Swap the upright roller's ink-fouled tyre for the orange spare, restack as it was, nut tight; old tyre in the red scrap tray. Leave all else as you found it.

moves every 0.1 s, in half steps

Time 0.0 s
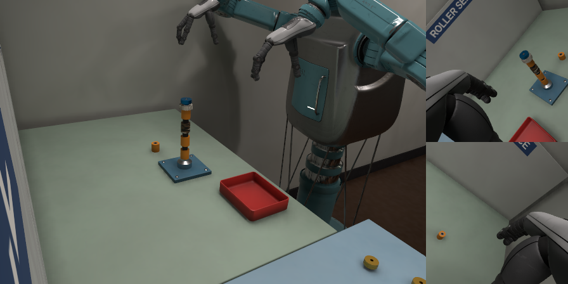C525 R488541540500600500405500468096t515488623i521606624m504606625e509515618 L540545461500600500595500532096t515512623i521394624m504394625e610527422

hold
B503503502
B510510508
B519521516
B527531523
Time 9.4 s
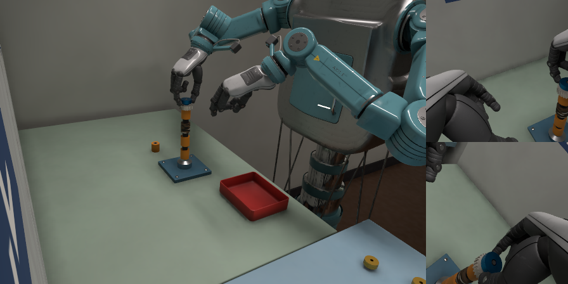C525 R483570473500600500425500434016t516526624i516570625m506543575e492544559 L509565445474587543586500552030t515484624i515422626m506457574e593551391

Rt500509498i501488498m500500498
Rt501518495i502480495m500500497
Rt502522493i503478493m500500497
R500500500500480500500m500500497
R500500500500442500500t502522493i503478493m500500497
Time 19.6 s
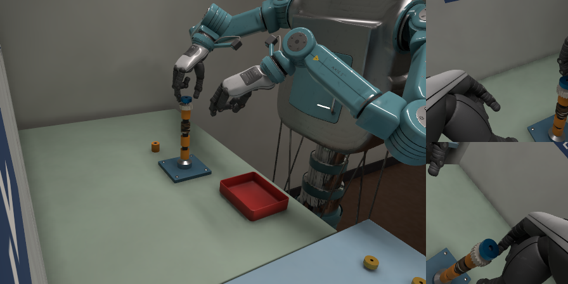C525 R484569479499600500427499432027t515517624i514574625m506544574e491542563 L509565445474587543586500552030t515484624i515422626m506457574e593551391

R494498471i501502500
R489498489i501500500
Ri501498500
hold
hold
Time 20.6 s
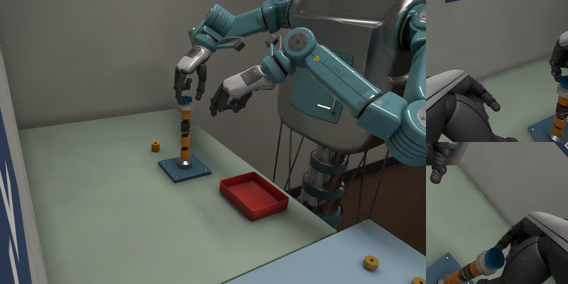C525 R486568475500600500425500434030t515517624i515580626m506544574e491543560 L509565445474587543586500552030t515484624i515422626m506457574e593551391

R542502505i500496500
R537500523i500492499
R519500539i500490499e500494532
R498502546502502500500i499490499
R473502539i498494499
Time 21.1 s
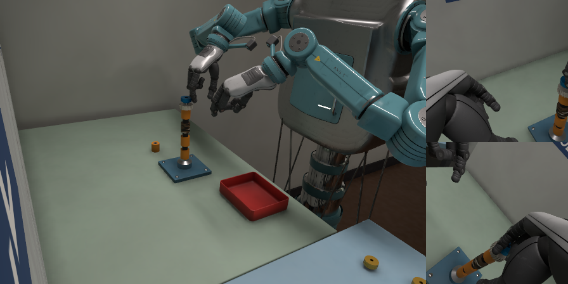C525 R493568480500600500426500433026t515517624i516572625m506544574e492543564 L509565445474587543586500552030t515484624i515422626m506457574e593551391

R459502521i498500500
R456502496i499503501
R463502477i499506501
R481502461i499509501
R498502455i500510501
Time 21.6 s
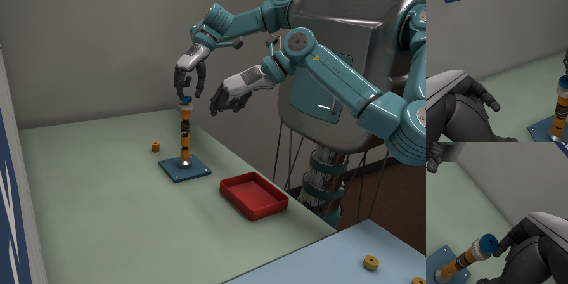C525 R484569480500600501424500434026t515517624i514572625m506544574e491542565 L509565445474587543586500552030t515484624i515422626m506457574e593551391

R500498458i501507501
R491498473
R487498488i501499500
Ri500497500
hold
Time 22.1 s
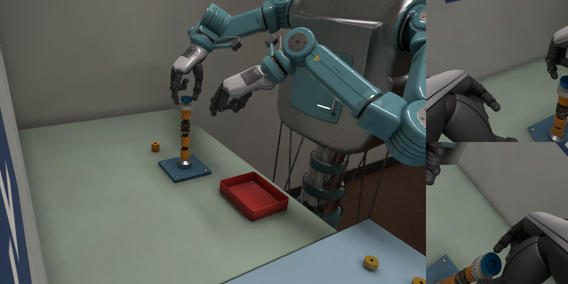C525 R483568473500600500425500434029t515517624i515578626m506544574e491542559 L509565445474587543586500552030t515484624i515422626m506457574e593551391

hold
hold
Rt500505501i500494500
Rt500511501i500488500
Rt500511500i500493499
Rt500505500i500493500
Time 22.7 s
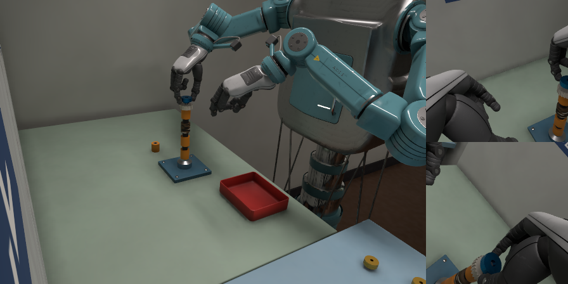C525 R483568473500600500425500434018t515524625i515569626m506544574e491542559 L509565445474587543586500552030t515484624i515422626m506457574e593551391

Rt500502499i500495499
Rt501507498i502489498m500500498
Rt501514496i502485496m500500497
Rt501516496i502484495m500500497
Rt501516496i502483495m500500497
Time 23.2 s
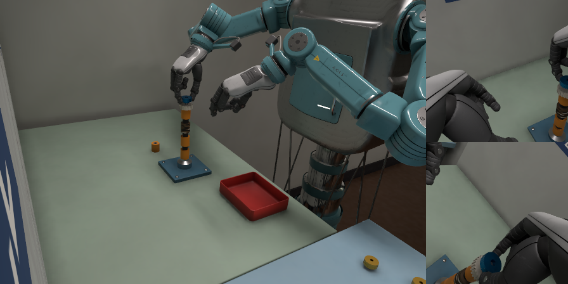C525 R483568473500600500425500434013t515527624i515566626m506544571e491542559 L509565445474587543586500552030t515484624i515422626m506457574e593551391

Rt502516496m500500497
Rm500500497
Rm500500497
R502500500500478500500
R502502500500438500500m500500497
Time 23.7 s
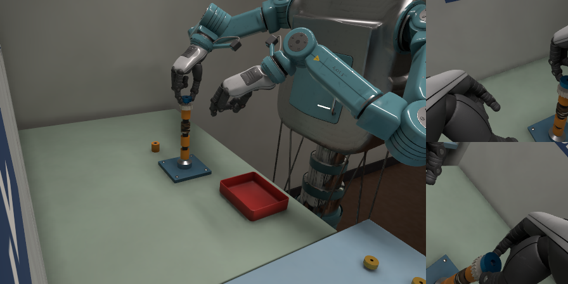C525 R483568473500600501429500430013t515527624i515566626m507544567e491542560 L509565445474587543586500552030t515484624i515422626m506457574e593551391

R502502500500408500500
R502500500500396498500m500500497
R502500500500396498500
R500500500500396498500
R502500500500396500500
